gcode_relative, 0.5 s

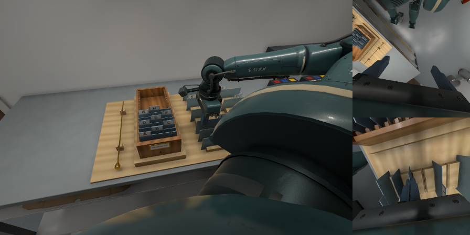R 288 -423 84, 0 1 -100, 82 -58 -1, 1. L 311 166 513, 0 0 -100, 0 100 0, 110. Base. Head -46 44. Camera 86 -59 497, 49 -52 -70, -72 -69 0

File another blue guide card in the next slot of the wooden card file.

T1 G91 G1 X6.3 Y4.7 Z107.0 A0.0 B0.0 C0.0 S0.4
